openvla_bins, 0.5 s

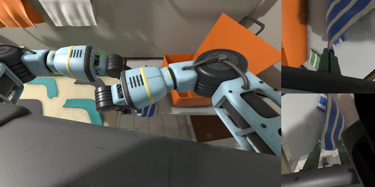R -24 64 486, 40 22 89, 91 -15 -38, 40. L 5 -52 540, 51 26 82, -85 30 44, 2. Base. Head 9 57. Camera 1307, 0 -54 -84

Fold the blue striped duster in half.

126 129 130 131 131 133 92 128 128 128 128 128 128 0 128 128 128 128 128
